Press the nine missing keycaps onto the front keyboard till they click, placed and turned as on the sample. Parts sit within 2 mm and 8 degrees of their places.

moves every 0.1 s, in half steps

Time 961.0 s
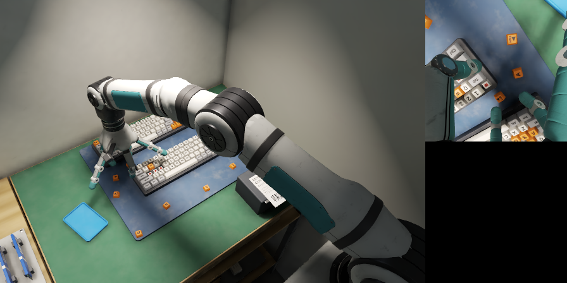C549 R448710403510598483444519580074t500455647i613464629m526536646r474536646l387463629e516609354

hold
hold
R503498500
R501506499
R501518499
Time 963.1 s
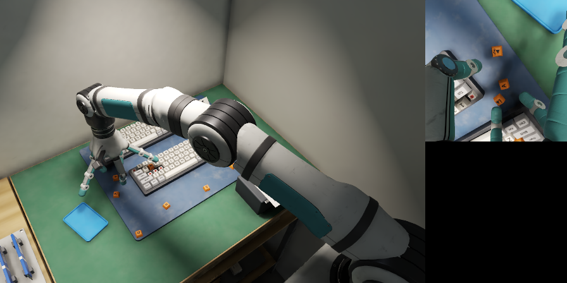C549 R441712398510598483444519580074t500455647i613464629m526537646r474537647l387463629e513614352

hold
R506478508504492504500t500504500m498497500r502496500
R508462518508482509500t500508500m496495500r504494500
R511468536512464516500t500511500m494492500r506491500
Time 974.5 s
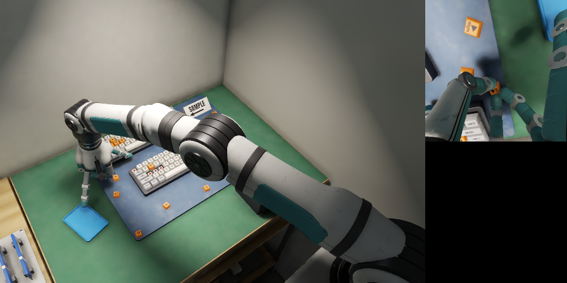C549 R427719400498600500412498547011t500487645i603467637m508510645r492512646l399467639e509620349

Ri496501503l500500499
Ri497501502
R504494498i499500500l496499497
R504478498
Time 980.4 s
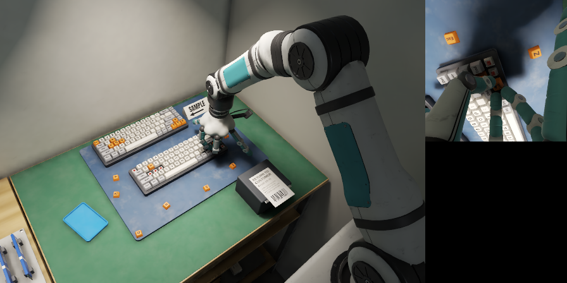C549 R514710427498600500442499419013t500486646i610464632m509512647r491511647l392465634e550577362

Rt500504501m497496500r503496500
R503500500t500504501m497496500r503496500
R503502500t500505500m497496500r504495500
R501506499t500506499m495495501r505494501
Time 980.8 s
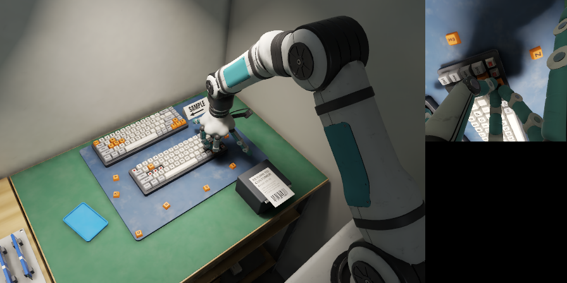C549 R514711427498600500442499419005t500490647i609465633m507508647r493508648l392465634e550577362

R501506499501506501500t500506499m495494501r505495501
R503508497500518500500t500507496i503499498m493494495r506494495l496499496
R504520498500520500500t500511494i498501502m491492492r508491494l501500501
R503536500t500505497i494502505m495497496r506496497l505501504
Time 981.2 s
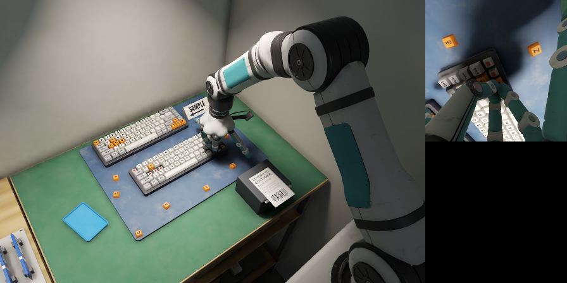C549 R514711427497600501434499425000t500494646i610464632m507504648r495504649l392465634e550577363

R506544500i494502505l503501502
Rt500504498i497501502m494498498r503497499l501500501
R507544498t500504497l499500499
Rt500504497i499500500m494498498l501501501
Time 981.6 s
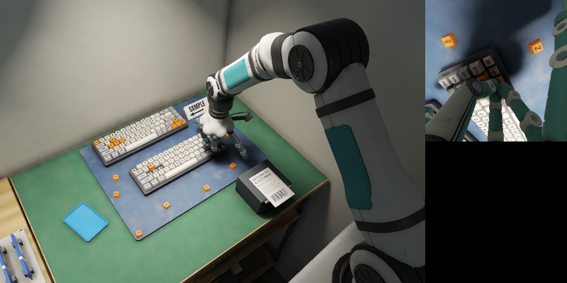C549 R513711427496600501433498425000t500491647i604466636m508503648r497502648l395466636e550578363

Ri497501502m495499498r502499499l501500500
R508530500t500503498i498500501m497499499r501501500l499500499
R511504502t500496499i503499498m502505500r496507501l496498496
R523484523500498497500t500488499i509497493m506511499r491514501l492498493
R539472556500494497500t500485500i509497492m509514501r490514498l492498493
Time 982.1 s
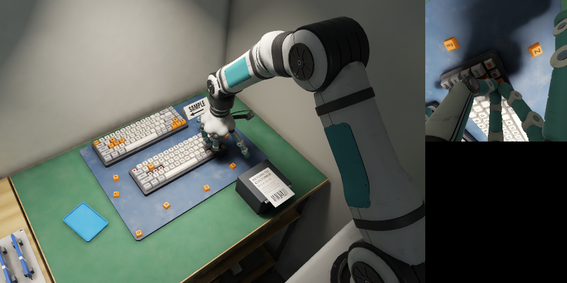C549 R516710429497600500434498425006t500488646i606465635m510506647r494507649l393465634e551578363

R551470578500492500500t500489500i507498494m505511499r492511498
R556486585501492501500m502507500
R547498574501492501500t500500501r498503500l499499499
R531504552501494499500m499501500r500501500
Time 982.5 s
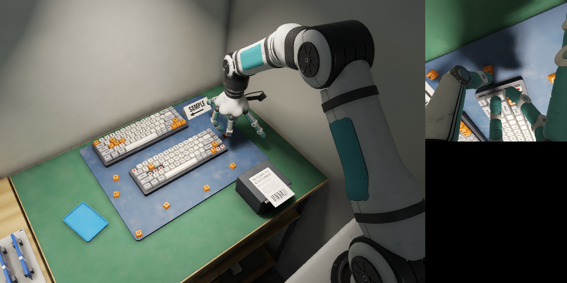C549 R526707446497600500438498421029t500477646i613463629m514517647r486518647l387464629e557583370

R517502529t500501500m499500500
hold
Rm499500500r501499500
Rt500501500m499500500
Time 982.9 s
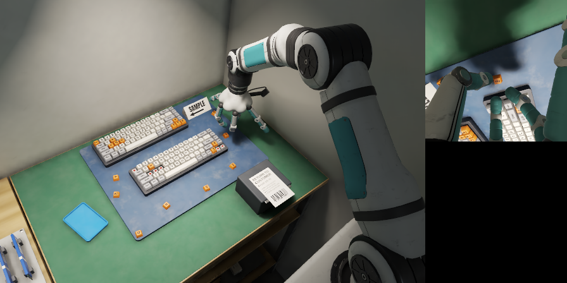C549 R528707450498600500439499421028t500478646i613463629m514517647r487518647l387463629e558585372

R501498499m499500500
hold
R501502499
R501520499
R499542499
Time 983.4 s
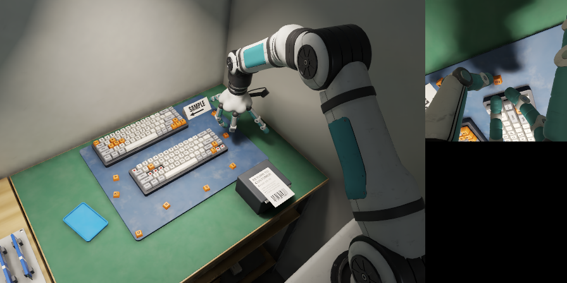C549 R528709450498600500439499421026t500479646i613463629m513517647r488517647l387463629e558586372

R499550499
R501542499
R510524501
R518508500
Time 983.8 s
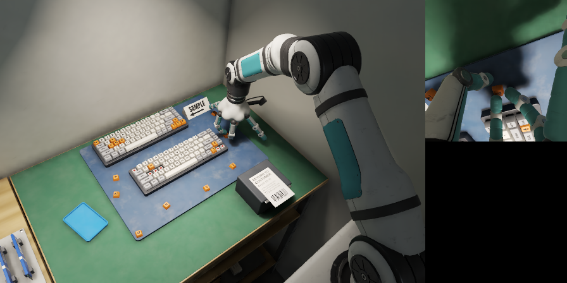C549 R529717450498600500439499421024t500479646i613463629m513517647r489515645l387463629e557590375

R527506500
R530504502r497503502
R530504502r497504503
R524506500r497505503
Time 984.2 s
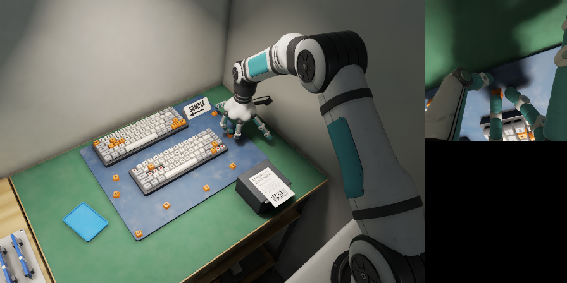C549 R534717451497600501439499421024t500479646i613463629m513517647r489514645l387463629e560590375

R515506498r497505503
R508502497r497505504
R505490497r497505503
R504474498r498505503
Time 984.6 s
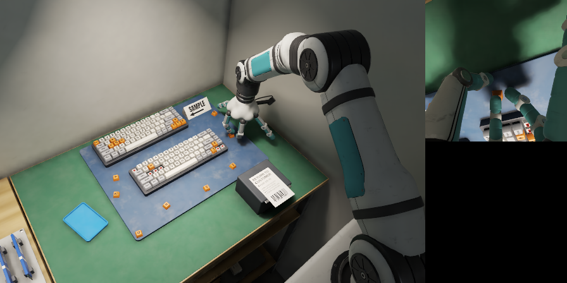C549 R536717451497600500439499421027t500479646i613463629m513517647r487518647l387463629e560589375

R498456496500498500500r499502501
R491446495500496500500r501498499
R477462493500494500500r502497498
R465484491500492500500
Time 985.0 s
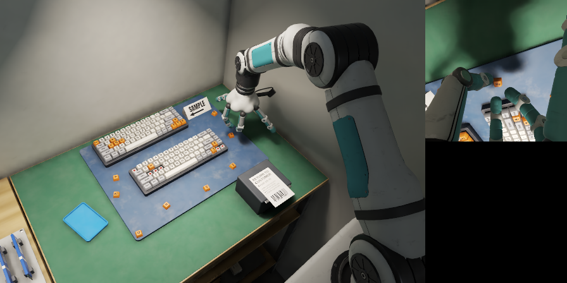C549 R533708450497600500441499419027t500479646i613463629m513517647r487518647l387463629e560584372

R474498493
R491500498
hold
hold
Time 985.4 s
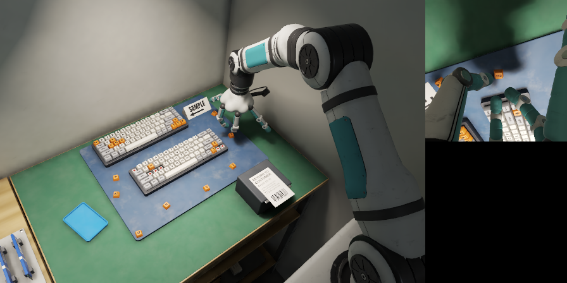C549 R530708450498600500443499418026t500479647i613463629m513517647r487517647l387463629e559585372

R501522493500498500500
R501546490
R501556490500498500500
R501548496
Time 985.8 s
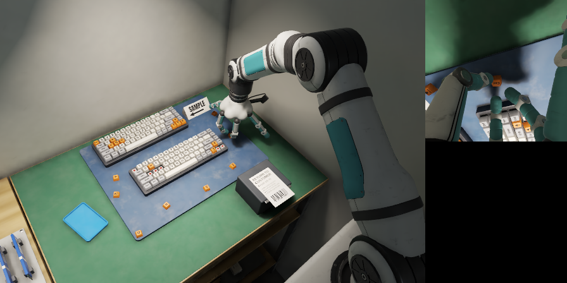C549 R530716448498600500444499417026t500479647i613463629m513517647r487517646l387463629e558589374

R500528497
R501508499
hold
hold
Rt500503500m498497500r502497500
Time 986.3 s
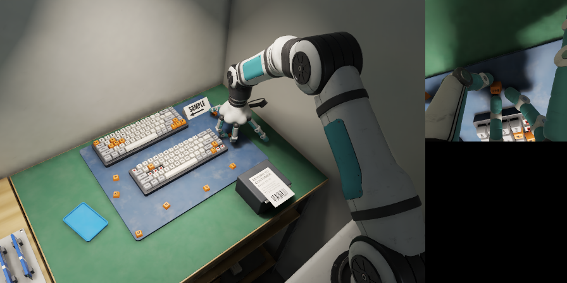C549 R530719448498600500444499417026t500479646i613463629m513517647r487517646l387463629e557591375

R503502497t500506500m496495500r504495500
Rt500509500m494492500r506492500
Rt500505500m497496500r503496500
Rt500505500m496495499r503495499
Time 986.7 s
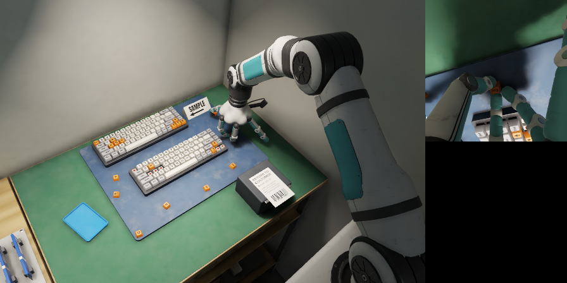C549 R530719448498600500444499417014t500486647i613463629m510513647r492512647l387463629e557590375

Rt500502498m498498498r501498498l500500501
Rt500505497i497501503m497496497r503495497l503501503
R501500499t500505496i494502505r503493495l506502505
R504482498i494502505r502493497l506502505
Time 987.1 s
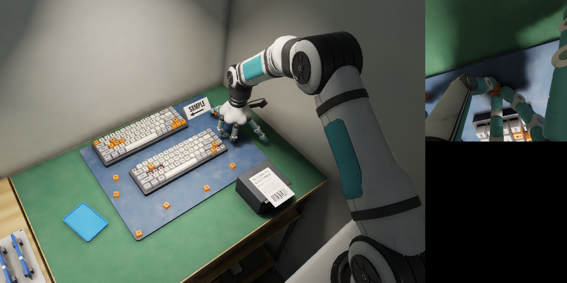C549 R530719448498600500444499417011t500488646i609465632m508511646r492512646l391464632e557590375

R501462496i494502505l506502505
R485436487500508500500i494502505l506502505
R463426472500520500500i494502505m499499500r503493497l506502505
R431448454500538500500t500505498i494502504r503492496l506502504
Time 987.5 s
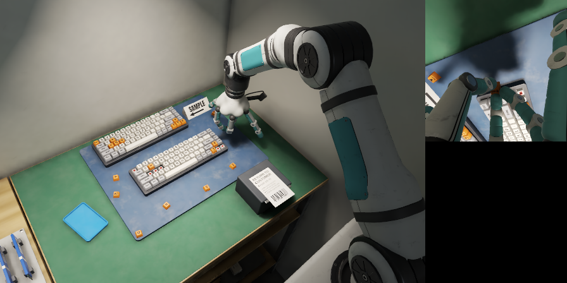C549 R524707445497600501436499423011t500488645i603467638m508510646r492512647l397466637e557583370

R406480438497552500500i494502504m499500500l506502504
R393496431497556500500i494502504l506502504
R393496431497558500500i494502504l507502504
R393496431499558501500l507502504
